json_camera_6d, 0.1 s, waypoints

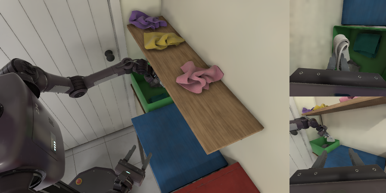R -13 233 774, 46 -64 62, 89 34 -31, 64. L 114 -107 1152, 63 25 73, -67 64 37, 10. Base. Camera 1800, -5 -61 -79
{"right": {"position": [-0.013, 0.233, 0.774], "rotation": [0.012, -0.695, -0.719, 0.889, 0.336, -0.310], "gripper": 0.064}, "left": {"position": [0.114, -0.107, 1.152], "rotation": [0.378, 0.725, -0.576, -0.674, 0.642, 0.365], "gripper": 0.010}, "base": [0.000, 0.000, 0.000]}

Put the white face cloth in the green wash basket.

{"right": {"position": [-0.018, 0.231, 0.772], "rotation": [-0.006, -0.677, -0.736, 0.897, 0.322, -0.304], "gripper": 0.064}, "left": {"position": [0.135, -0.110, 1.164], "rotation": [0.378, 0.725, -0.576, -0.713, 0.625, 0.319], "gripper": 0.005}, "base": [0.000, 0.001, 0.001]}
